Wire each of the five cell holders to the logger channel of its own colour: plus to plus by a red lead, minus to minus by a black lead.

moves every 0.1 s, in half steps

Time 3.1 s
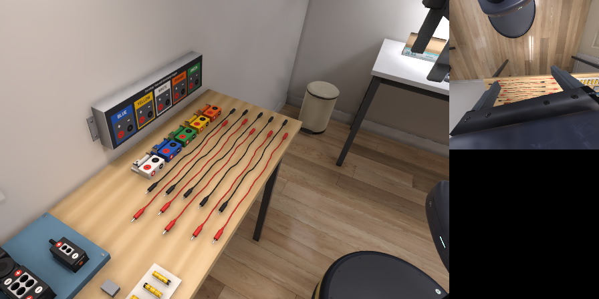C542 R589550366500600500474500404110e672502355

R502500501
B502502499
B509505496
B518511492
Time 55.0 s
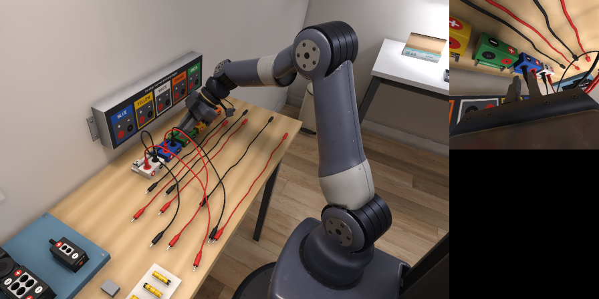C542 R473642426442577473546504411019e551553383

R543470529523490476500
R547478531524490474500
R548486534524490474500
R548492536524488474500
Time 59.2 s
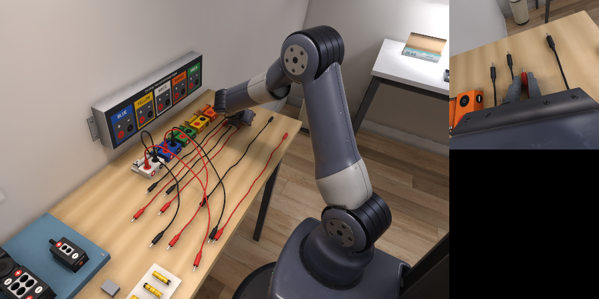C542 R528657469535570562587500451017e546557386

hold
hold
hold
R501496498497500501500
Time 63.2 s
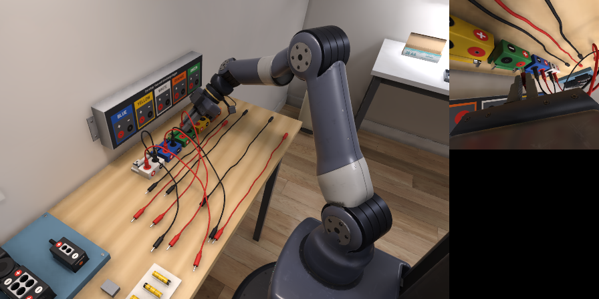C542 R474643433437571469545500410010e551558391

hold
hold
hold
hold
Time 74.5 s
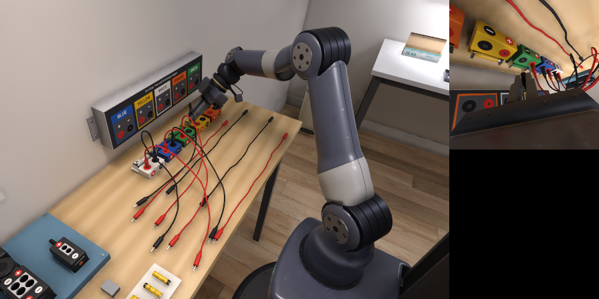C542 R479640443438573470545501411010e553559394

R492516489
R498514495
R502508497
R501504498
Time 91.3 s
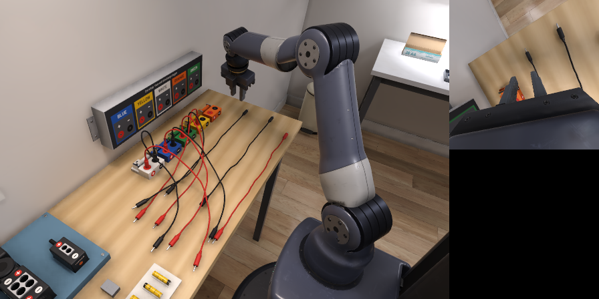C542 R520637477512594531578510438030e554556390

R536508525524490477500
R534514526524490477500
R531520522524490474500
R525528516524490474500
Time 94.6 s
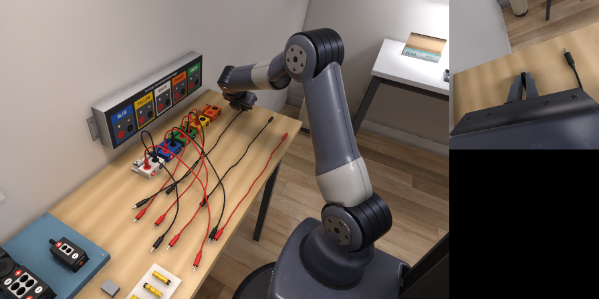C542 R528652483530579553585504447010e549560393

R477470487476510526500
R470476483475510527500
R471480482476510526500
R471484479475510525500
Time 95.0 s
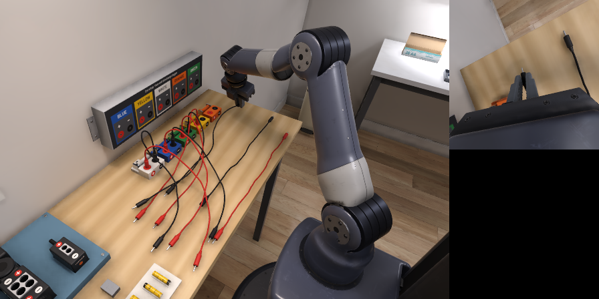C542 R522647480516592535579509440010e552558392

R468484480474512527500
R468486480474512527500
R470490481475510527500
R468492480476510526500
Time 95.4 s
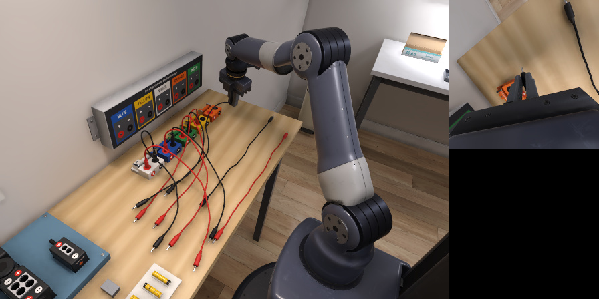C542 R514644476499599516572512431010e553560395

R469490478476510526500
R469490478474512527500
R468490480474512527500
R466490479476510526500
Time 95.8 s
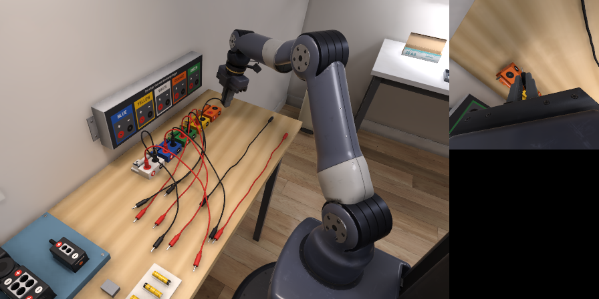C542 R507643471480598498563511423010e554562398

R466490479476510526500
R466490479475510527500
R466492479474510527500
R468490480475512527500
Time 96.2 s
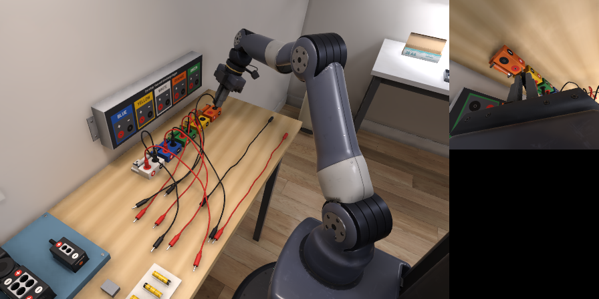C542 R499640467461590483555508417010e555564402

R466492479475512527500
R467494477475510527500
R468498480476510526500
R473500483479510521500
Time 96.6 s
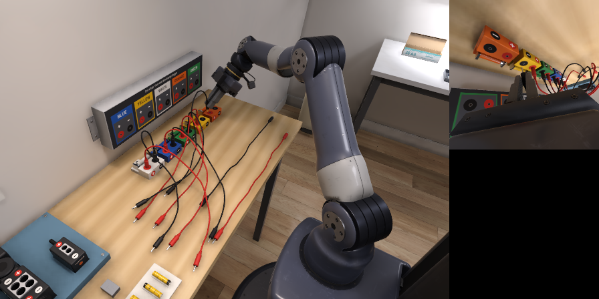C542 R492640462442576472547502412010e556567405

R478504486484506516500
R486510488491504511500
R492516493
R496512495499500502500
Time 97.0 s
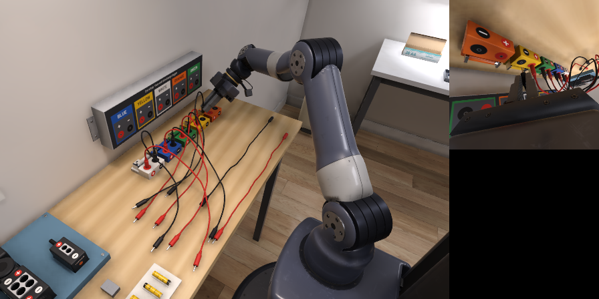C542 R489642461437571469544500410010e556568406

R499508497
R501504498
hold
R501500498
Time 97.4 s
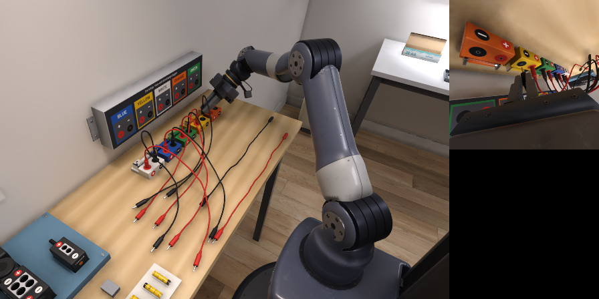C542 R489643460436570468544500410010e556569407

hold
hold
hold
hold
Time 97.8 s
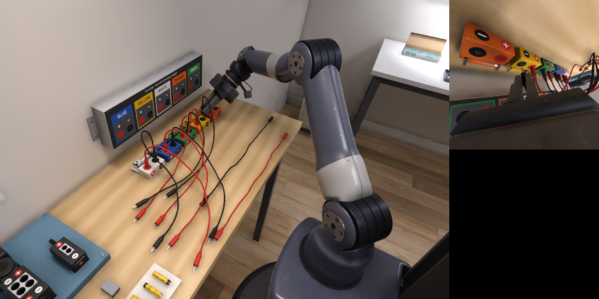C542 R489643460437570468544500410010e556569407

hold
R501498498
hold
hold
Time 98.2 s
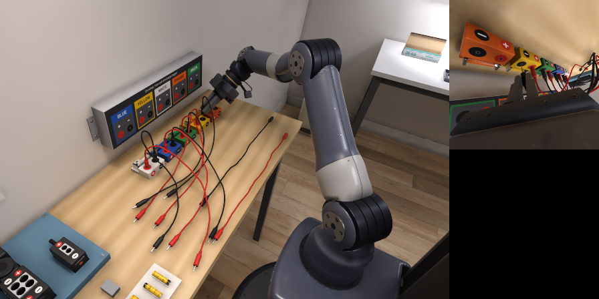C542 R489643460437570468544500410010e556569407

hold
hold
hold
hold
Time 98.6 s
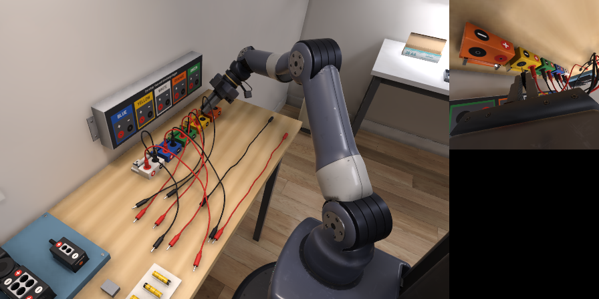C542 R489643460437570468544500410010e556569407

hold
hold
hold
hold
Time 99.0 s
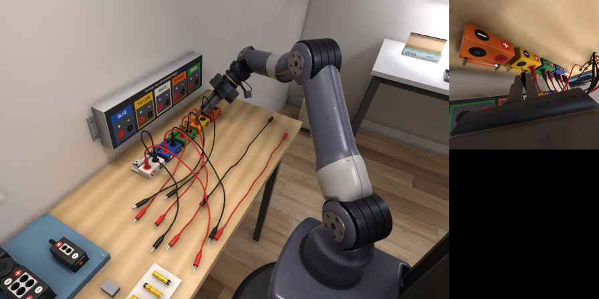C542 R489643460437570468544500410010e556569407

hold
hold
hold
hold
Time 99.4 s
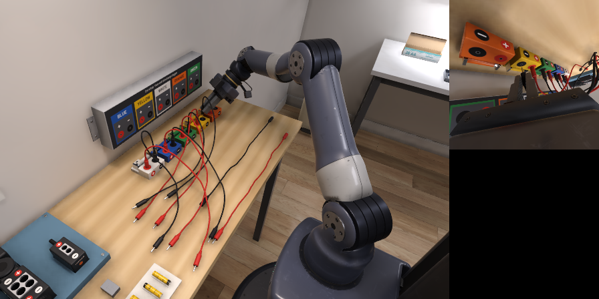C542 R489643460437570468544500410010e556569407

hold
hold
hold
hold
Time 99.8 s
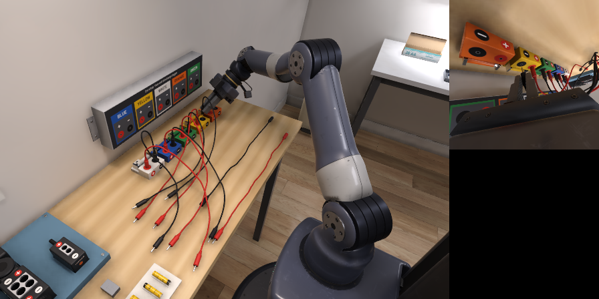C542 R489643460437570468544500410010e556569407

hold
R500502496
R500506496499500497500
R501508498
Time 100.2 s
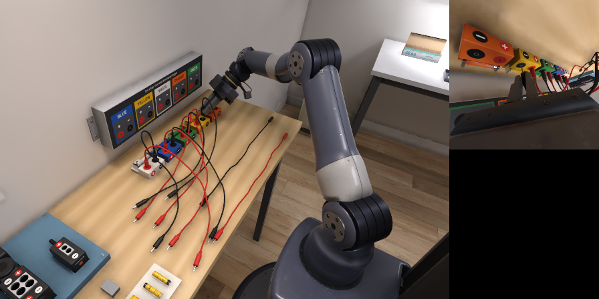C542 R489644460437571468544499410010e555569407

R501510498500500500500
R501512498
R500512500
R501518498
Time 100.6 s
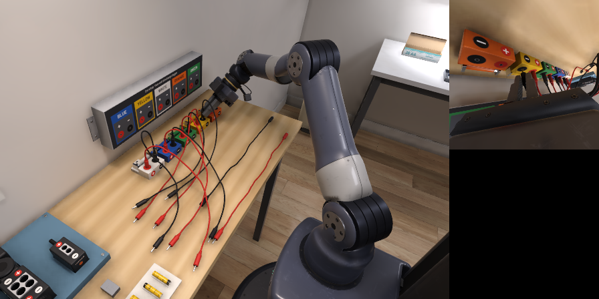C542 R489647460437571468544499410010e555570407

R501518498
R501522498
R499526497
R499526497
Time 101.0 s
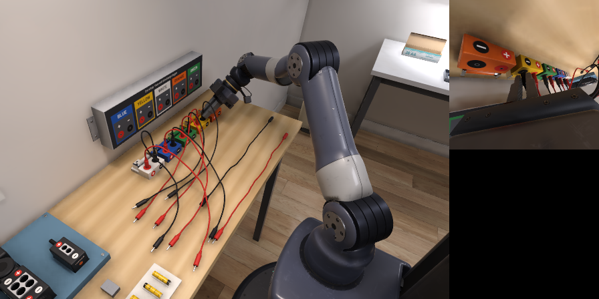C542 R489649460436570468544500410010e555571408

hold
R499510497
R499502497
hold
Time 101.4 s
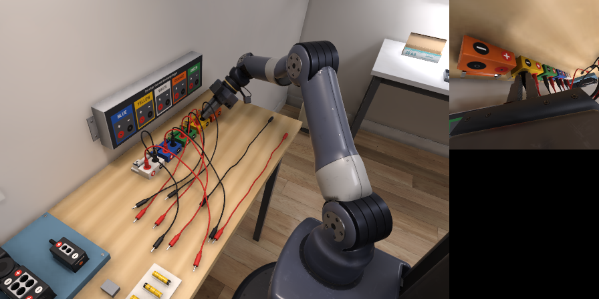C542 R489649460437570468544499410010e555571408

hold
hold
R501498498500500500500
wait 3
R501498498500500500510
R501498498500500500507
hold
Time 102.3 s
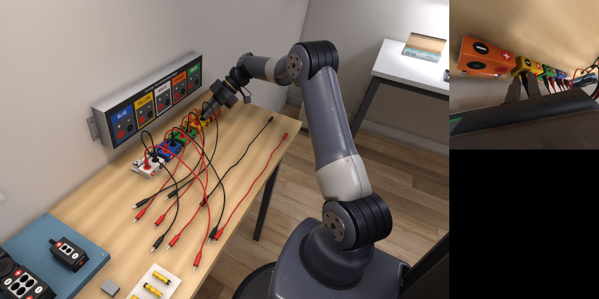C542 R489649460437571468544499410017e555571408

hold
R503496499
R510484503
R518472505504498497500
R526462507509496491500
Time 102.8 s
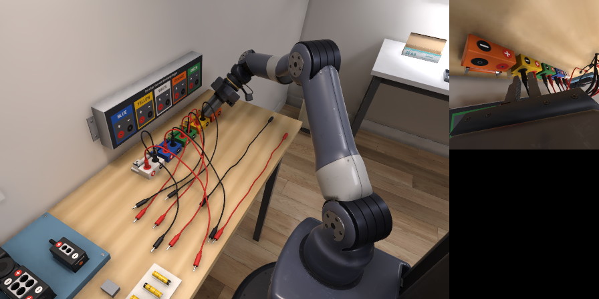C542 R491646461438571468545500411017e556570407

R533460507513494485513
R544464504518492480500
R553470500523490476500
R558476494525490475500
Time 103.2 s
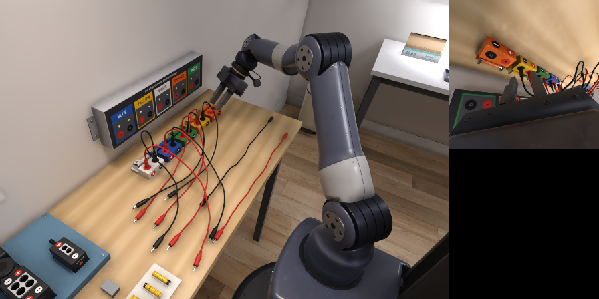C542 R500638462450583475550505414030e558563402

R559484492525490475500
R560490490523490476500
R561494489523490476500
R562498487524490474500
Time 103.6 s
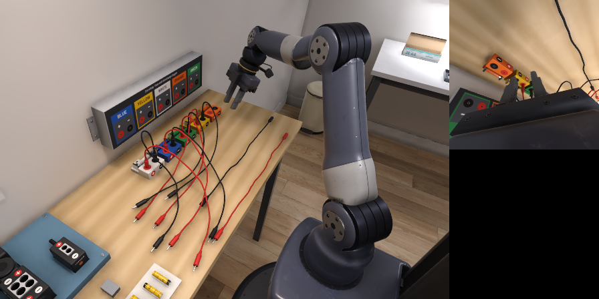C542 R513636460468594489558510419030e562555392

R561498486524490474500
R561498486524490474500
R562498484524488474500
R561498486524490474500
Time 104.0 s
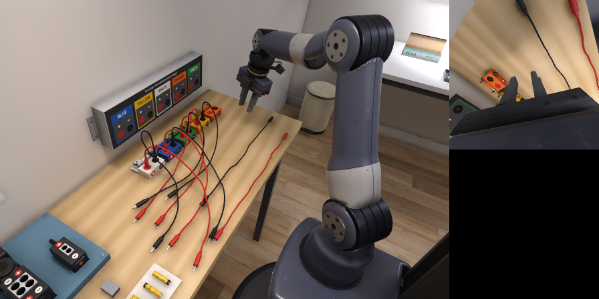C542 R526636457487599505567512426030e565548381

R560498488524490474500
R560498488523490476500
R561500486523490476500
R561500486524490474500
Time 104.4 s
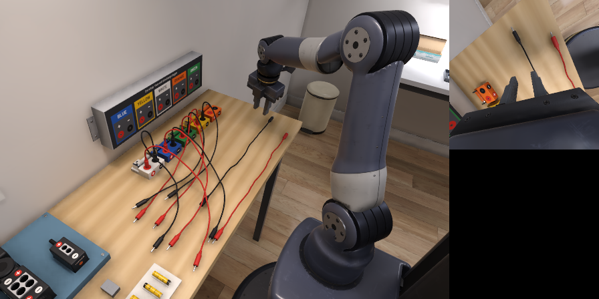C542 R540636454504598522574512434030e568544371

R561500486524490474500
R560500488523490476500
R560504488523490476500
R560512488524490474500
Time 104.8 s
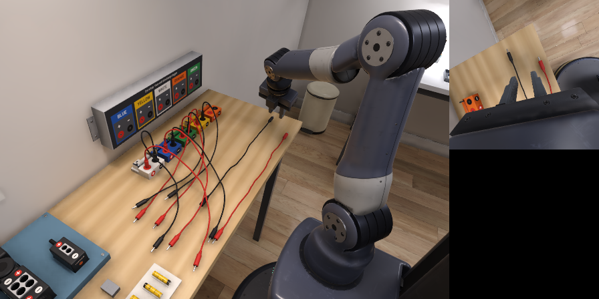C542 R553637452519590540581508442030e572541362

R555522487524490474500
R547534490524490474500
R533540494523492476500
R516542495518492480500
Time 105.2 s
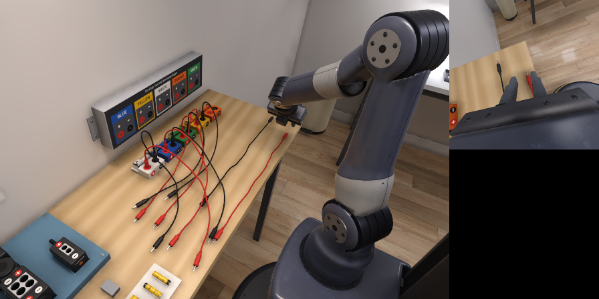C542 R563643450532576556586502449030e572541361

R505536498514494487500
R503530499508496493500
R501524498
R500514500
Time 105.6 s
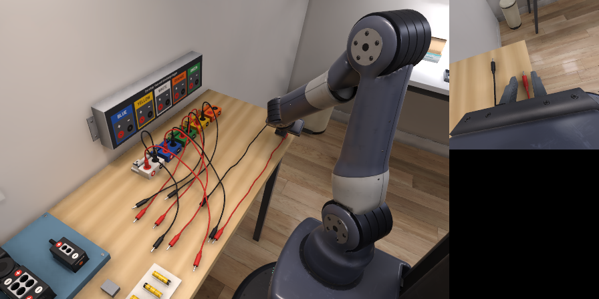C542 R564651449534570562588500452030e568542367

R500506500
hold
R502502501
hold
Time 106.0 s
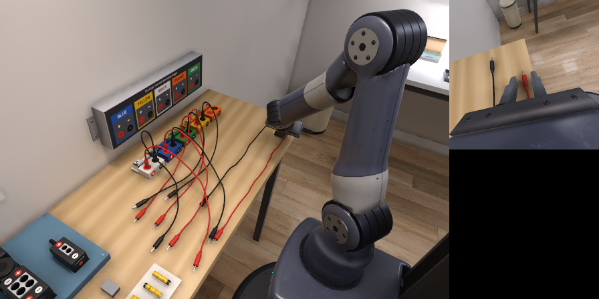C542 R564652449534570562588500452030e568543368

R500500500
hold
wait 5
R500510504500502500487
R500520509
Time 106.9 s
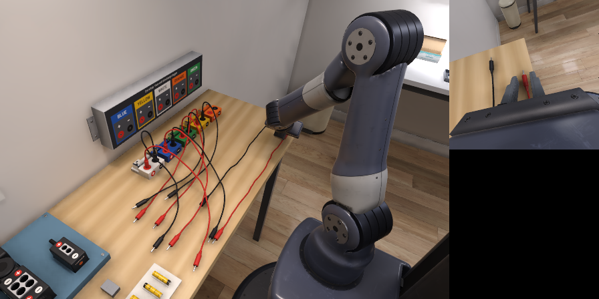C542 R564653450535570562587500451021e567543369

R499522506
R499518502
R501514498
R501510498
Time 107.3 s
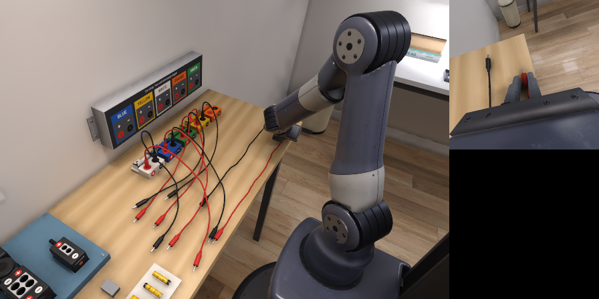C542 R564657450535570562587500451017e565545373

R500506500
hold
R502502501
R502502501497500501483
hold
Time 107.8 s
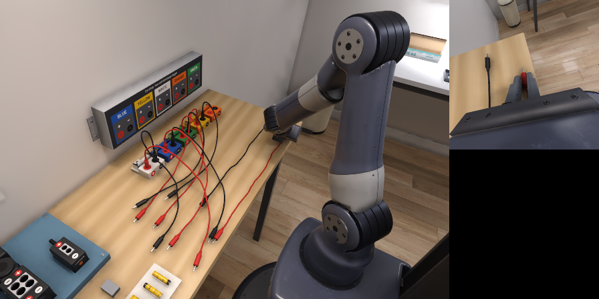C542 R564657451535571562587500451011e565545373

R503502499500500500500
hold
R501500498
R500490500497500501500
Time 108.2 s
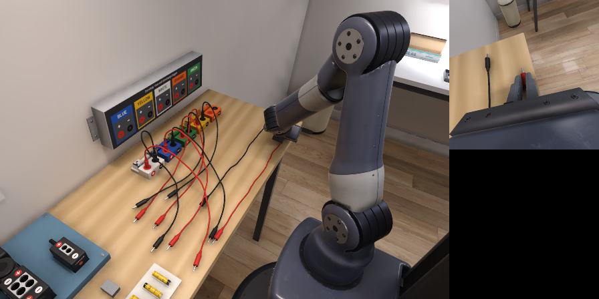C542 R564657450535571562587500451010e565545373

R500476500495502504500
R494468503490506510500
R480464507483508518500
R466468511478510522500
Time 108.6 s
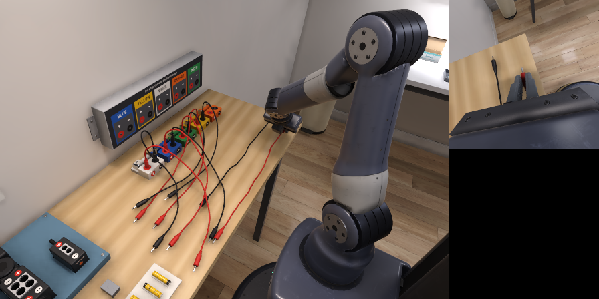C542 R561650452530580553585503447010e568543368

R454472516477510524500
R447480516476510526500
R446486515475510527500
R443488516475510527500
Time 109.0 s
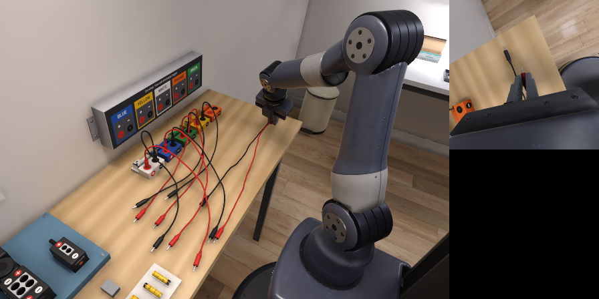C542 R549646455516592535579509439010e568543370

R445490517475510527500
R445492517475510527500
R443492516475510527500
R446490515476512526500
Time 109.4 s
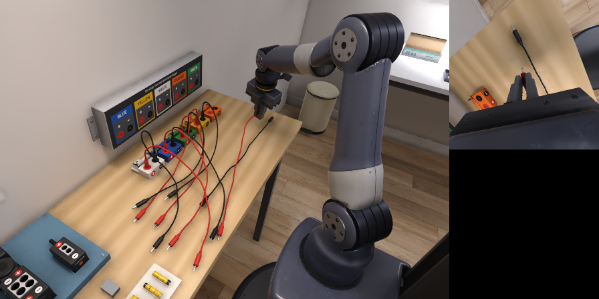C542 R536644459499599516572512431010e566547379

R445490517476512526500
R446492515476510526500
R446492515475510527500
R445490517475510527500
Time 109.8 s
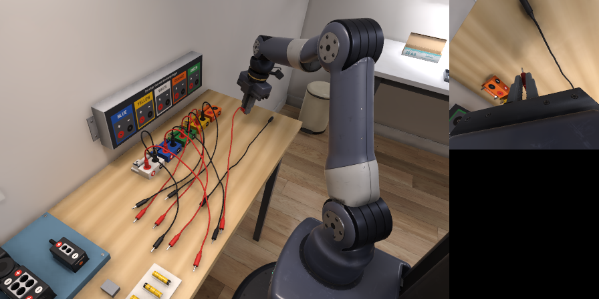C542 R524642463480598499563512423010e564552388

R445490517474510527500
R446492515475512525500
R446492515476512526500
R445490517475510527500
